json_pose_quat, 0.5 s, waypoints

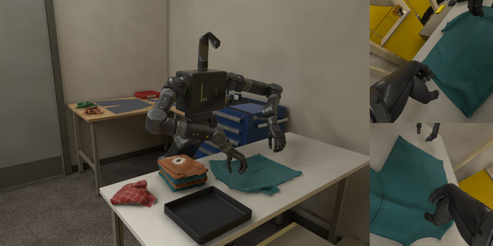R 433 -128 849, 0 0 -100, 46 89 0, 31, tips 15 24 124, 21 70 125, 4 70 125, -13 67 122, -27 70 109. L 405 212 882, 0 1 -100, -93 37 0, 36, tips 15 -21 124, 21 -72 125, 4 -72 125, -13 -73 122, -28 -74 110. Base. Camera 1303 -1098 1482, -77 57 -29, 59 81 2
{"right": {"position": [0.433, -0.128, 0.849], "rotation": [0.000, -0.237, -0.972, 0.000], "gripper": 0.031, "thumb": [0.015, 0.024, 0.124], "index": [0.021, 0.070, 0.125], "middle": [0.004, 0.070, 0.125], "ring": [-0.013, 0.067, 0.122], "little": [-0.027, 0.070, 0.109]}, "left": {"position": [0.405, 0.212, 0.882], "rotation": [0.001, -0.560, 0.829, 0.003], "gripper": 0.036, "thumb": [0.015, -0.021, 0.124], "index": [0.021, -0.072, 0.125], "middle": [0.004, -0.072, 0.125], "ring": [-0.013, -0.073, 0.122], "little": [-0.028, -0.074, 0.110]}, "base": [0.000, 0.000, 0.000]}

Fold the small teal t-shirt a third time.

{"right": {"position": [0.539, -0.114, 0.856], "rotation": [-0.001, -0.517, -0.856, 0.000], "gripper": 0.032, "ring": [-0.013, 0.071, 0.122], "little": [-0.028, 0.073, 0.109]}, "left": {"position": [0.528, 0.188, 0.870], "rotation": [0.003, -0.645, 0.764, 0.000], "thumb": [0.015, -0.022, 0.124], "ring": [-0.013, -0.072, 0.122]}}
